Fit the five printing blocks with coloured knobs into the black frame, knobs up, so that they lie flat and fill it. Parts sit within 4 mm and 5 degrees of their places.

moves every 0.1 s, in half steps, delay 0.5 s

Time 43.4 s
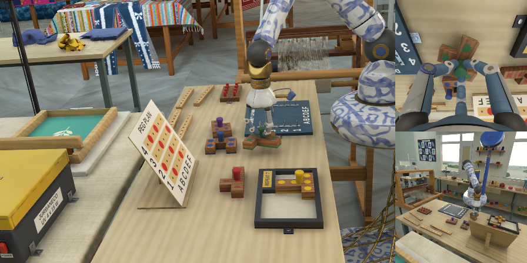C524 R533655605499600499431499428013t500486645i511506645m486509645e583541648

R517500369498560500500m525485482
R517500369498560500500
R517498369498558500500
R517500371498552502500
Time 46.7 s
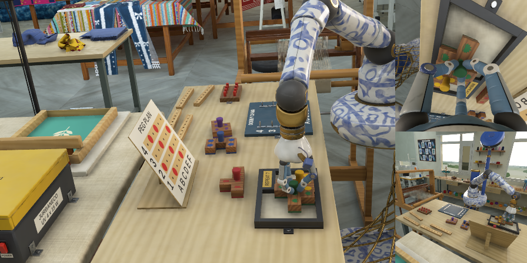C524 R543665527500600502404499529012t500486645i511506645m486509645e574565593

Rt500501500i499500500m501500500
Rt500499500i501500500m499500500
Rt500499500i501501500m499501500
Rt500498499i501501499m499501499
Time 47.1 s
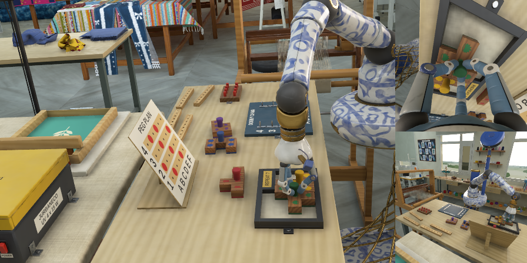C524 R543665527500600502404499529012t500486645i511506645m486508645e574565592

Rt500498499i502501499m499501499
Rt500493500i508505500m494503500
Rt500493501i508505501m494503501
hold
Rt500497501i503502501m499500501
Rm500500501
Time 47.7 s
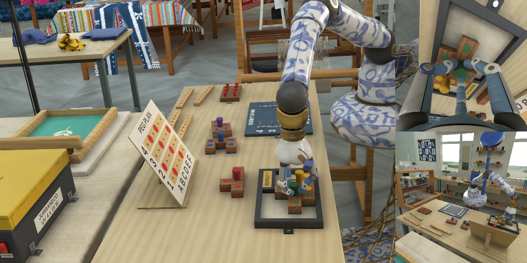C524 R543665528500600502404499529017t500484645i513507645m484510645e574565592

Ri501501501
hold
hold
R500482500t500497500i503502500m497501500
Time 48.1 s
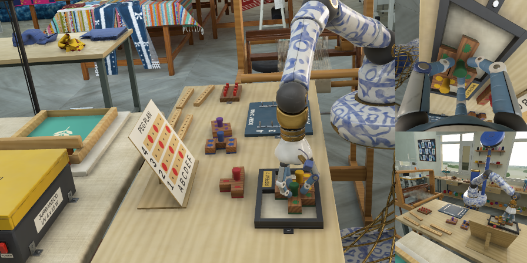C524 R544666528500600502404499529033t500476646i521512646m478513646e574565592

R500462500
R493442507500502500500t500497500e505478517
R481434517500504500500m499501500e502476526
R458448537500512500500e495480531
R436470555500520500500e486490537
R424488565500524500500
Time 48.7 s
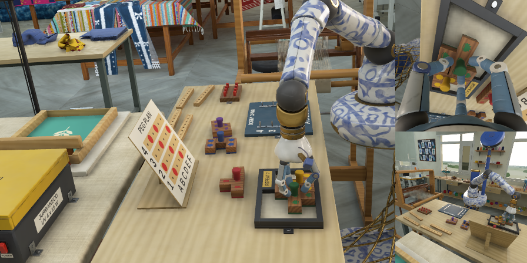C524 R544662527500600502404499529038t500473646i523514647m477513646e575564593

R424496567498524500500
R424500565498524500500
R424502565500524500500
R427510563500522500500
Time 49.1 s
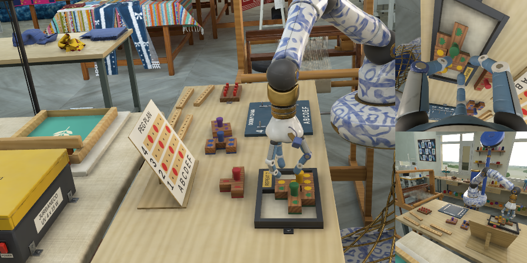C524 R535651535500600502407499537040t500472646i525514647m476514647e573559600

R436514557498518500500
R454520542500512502500
R472524525500506502500
R489516508
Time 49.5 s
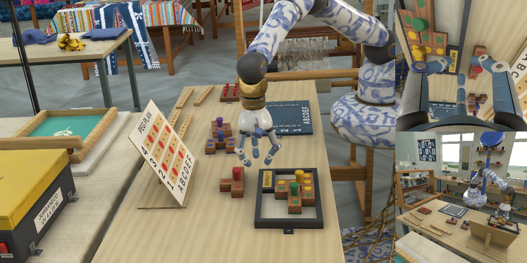C524 R518651549500600501415500553040t500472646i525514647m476514647e569561607

R496504503
hold
hold
hold
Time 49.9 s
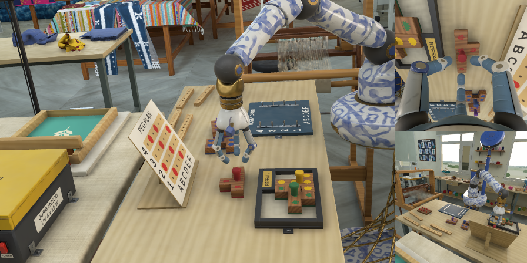C524 R508655558500600500421500561040t500472646i525514647m476514647e564565610

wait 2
R504514499
R508530499500500498500t500502500i498499500m502499500
R506540499t500504500i496498500m504498500
R502540500t500504500
R500534500i496498499m504498499
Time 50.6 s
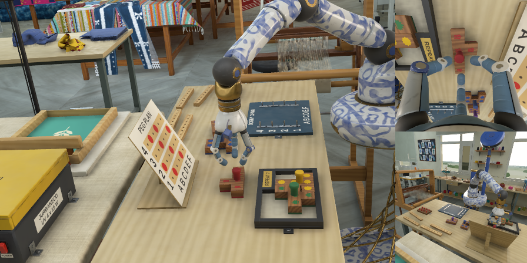C524 R507656558499600500421499561040t500472646i525514647m476514647e564565610

R502528500t500510497i488493495m513493495
R500516500t500502499i497498499m503498499
Rt500507498i492495497m508495497
Rt500496502i505503503m494503503
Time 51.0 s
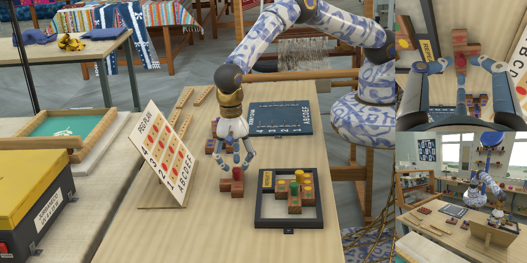C524 R508662558500600500421500561035t500475646i522513647m478513647e563568609

Rt500499502i502501503m498501503
Rt500501502i504503502m496503502
Rt500504501
Rt500505500
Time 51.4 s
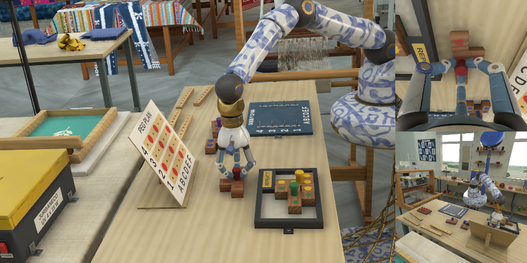C524 R508667558500600500421500561020t500481645i515509644m485509644e562570609

Rt500505498i493495497m507495497
Rt500515491i479487488m521487488
Rt500524484i468481477m532481477
Rt500524485i469483477m530483477
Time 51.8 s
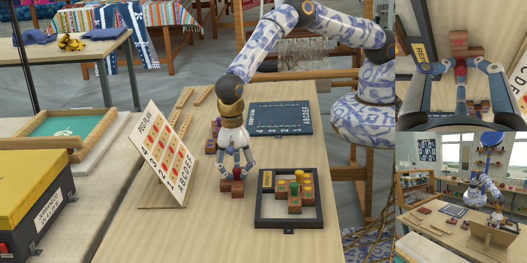C524 R508667558500600500421500561025t500480647i518510647m483510647e562570609

Rt500522486i471484478m529484478
hold
Rm528485479
Ri472484479
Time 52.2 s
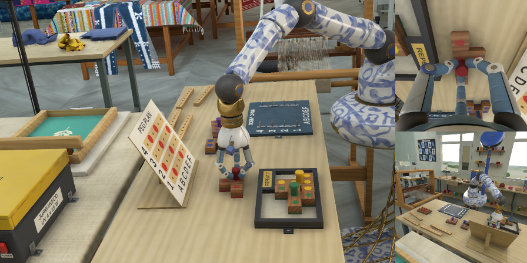C524 R508667558500600500421500561013t500487645i514508644m487507644e562570609

hold
R500494500
R500474500
R500452500500496500500e506482511
R502442498500476500500
R503446495500454500500t500521487m527485480
R505456493500440500500
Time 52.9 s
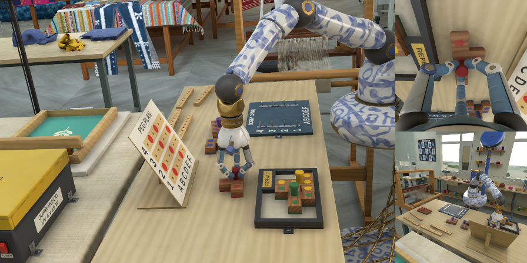C524 R508667558500600500421500561012t500487644i513507644m488507644e562570609

R507468491500434500500
R506476487500432500500
R508478485500430500500
R511480482500430500500
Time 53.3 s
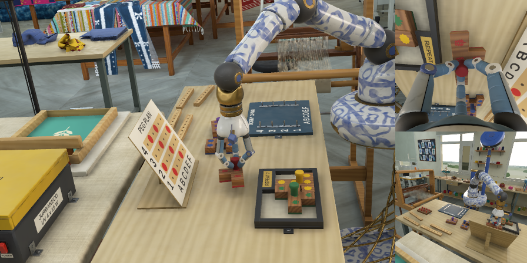C524 R509656558500600500412500547012t500487644i513507644m488507644e564566611

R511482480500432500500
R513486478500432498500e492512499
R513490478500432498500e492514499
R512492476500430500500e495510497
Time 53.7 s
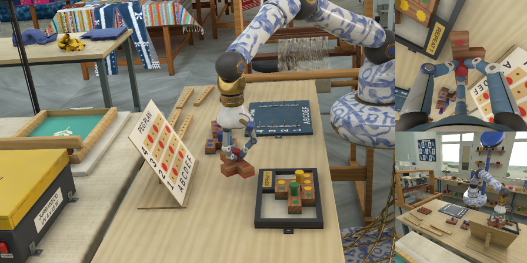C524 R510651555500600500400500504012t500487644i513507644m488507644e564565612

R514492475500430500500
R514494475500432500500
R514496475500432500500
R514496475500432500500
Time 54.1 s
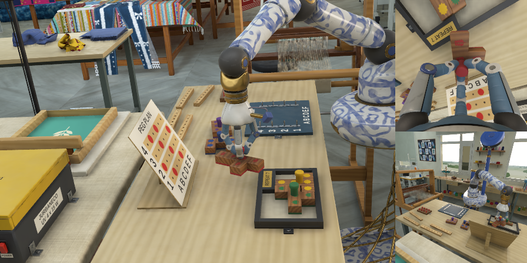C524 R513648550500600500414500449012t500487644i513507644m488507644e563566612

R514498475500432500500
R514500475500432500500
R514500475498430500500
R514498475498430500500e491518493
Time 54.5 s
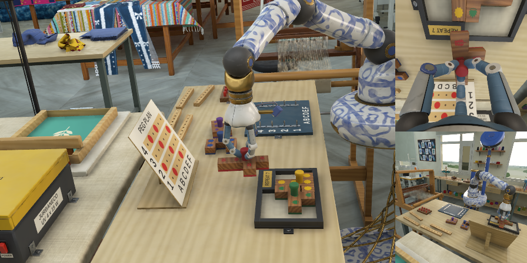C524 R515646546500600500445500416012t500487644i513507644m488507644e562568611

R514498475500432500500
R514500475500432500500
R516500473500432500500
R514500473500434500500
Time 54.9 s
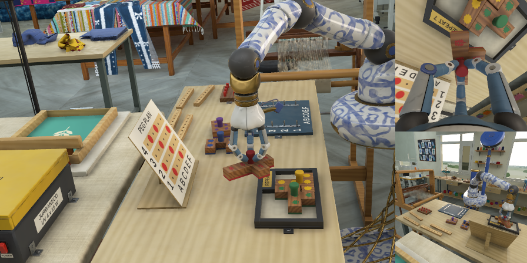C524 R518646540500600500494500400012t500487644i513507644m488507644e562570608

R516504473500438500500
R517512471500456500500
R517516469500476500500
R513510480
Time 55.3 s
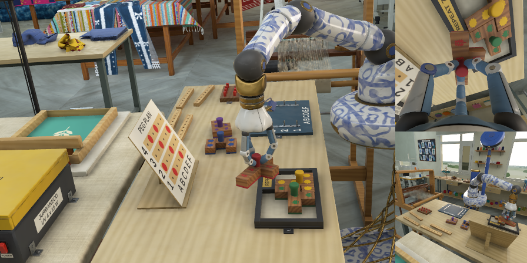C524 R522646534500600500550500413012t500487644i513507644m488507644e561574605

R505504493
R500498500498500500500
hold
hold
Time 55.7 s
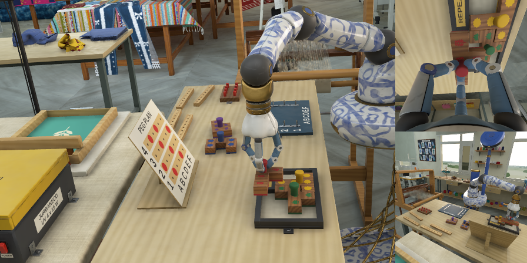C524 R525648529500600500575500433012t500487644i513507644m488507644e561576602

hold
hold
Rt500520488i472483479
hold
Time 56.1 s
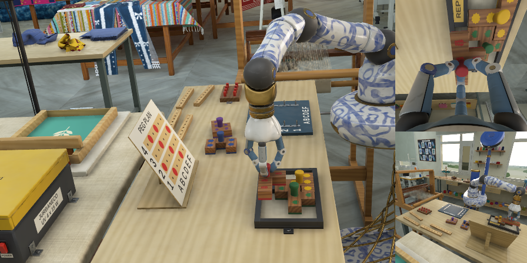C524 R526649527500600500576499435012t500487644i513507644m488507644e562578600

hold
R503518504496500501500
R503538506492500501500
R501540506
R500534502
R500526500
R500520500e492516503
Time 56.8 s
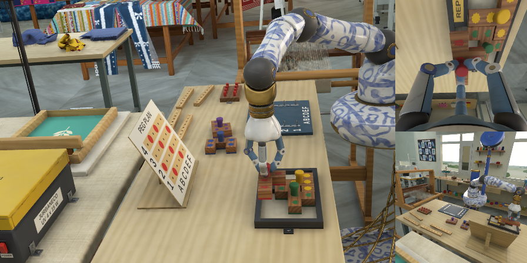C524 R526650527500600499576499435012t500487644i513507644m488506644e561577601

R504514501e493512505
R504510501e499502504
R504508499
R502508500i473484479
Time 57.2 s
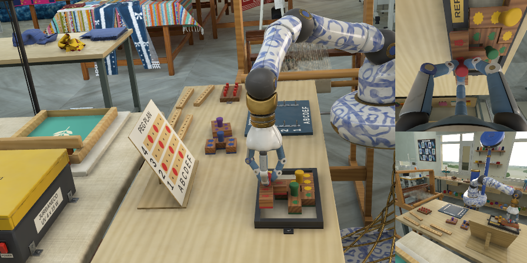C524 R526657527500600496576498435012t500487644i513507644m488506644e560579603

R501506504
R501504506t500520489m526485481
R500506502502500500500
R500512498506500499500
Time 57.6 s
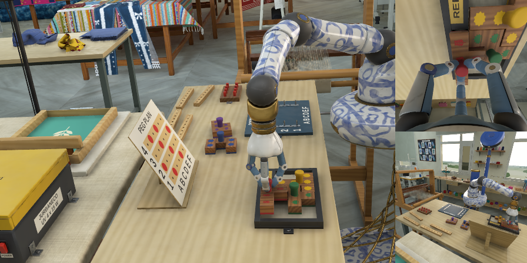C524 R527661528500600496576498435012t500487644i513507644m488506644e559581603

R499516496508502499500
R498514498t500519489i474484480m526487482
R498508500502500500500
Ri475485481m525487482
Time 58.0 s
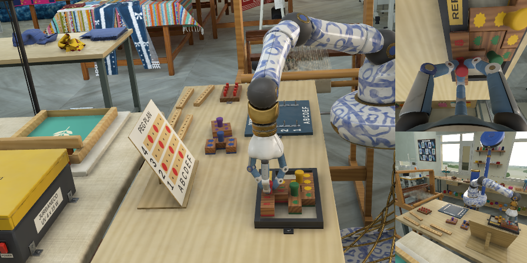C524 R527663528500600496576498435012t500487645i513507644m488506644e559581604

hold
Rt500518490i475485482m524487483
Rt500514492i481488487m519490488
Rt500505498i493496497m507496497
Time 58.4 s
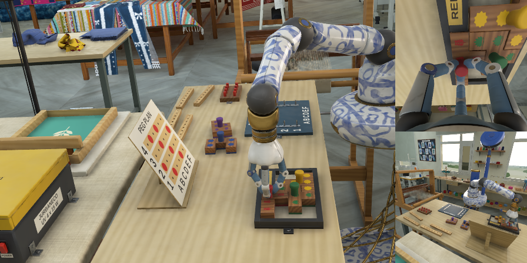C524 R527666527501600500576500434012t500487645i513507644m488506644e559584600

Rt500499500i501500500m499500500
Rt500499500i501500500m499500500
Rt500498500i501500500m499500500
Rt500498500i501500500m499501500
R500500500t500493500i505503500m496503500
Rt500492501i507504501m494504501
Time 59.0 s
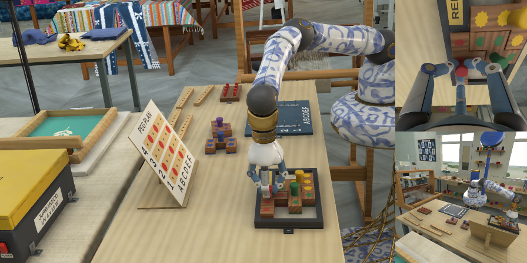C524 R527666527501600500576500435014t500486645i514508645m487507645e559584600

Ri506504501m494504501
Rt500496501i502502501
hold
hold
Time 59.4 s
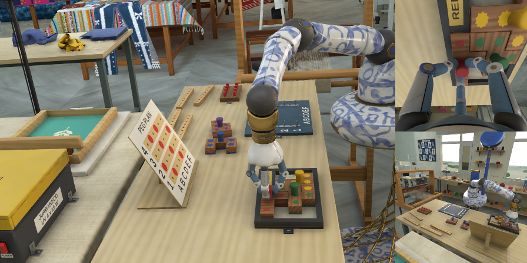C524 R527666528501600500576500435019t500484645i516508645m484508645e559584600

R500478500t500496500i503502500m497502500
R499454504
R496436525
R490432550500504500500
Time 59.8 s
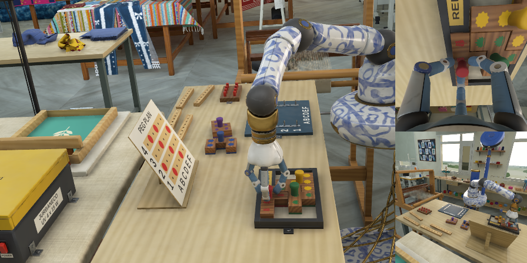C524 R527666528501600500576500435033t500476646i522512646m479512646e559584600

R482450584500508500500
R478476609500514500500e489456595
R476492622500516500500
R476498624502518498500
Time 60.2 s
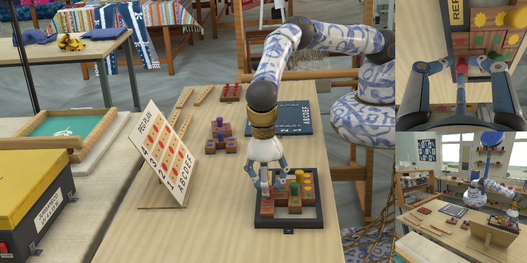C524 R526660528500600500576500435039t500473646i524514646m476513646e560580602

R476500622502518498500
R474500622500518500500e510476587
R474500624500518500500e514480585
R476498622502520500500e519482578
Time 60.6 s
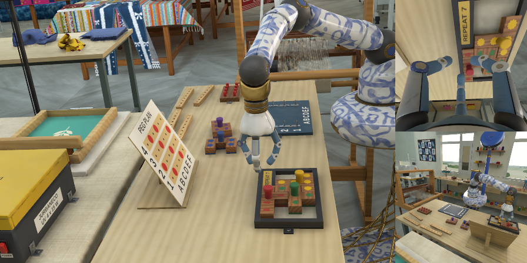C524 R522651547500600500570500429040t500472646i524514646m476514646e559569621

R476498622502520498500
R476500622502518498500
R474500622500518500500
R475500620500518500500
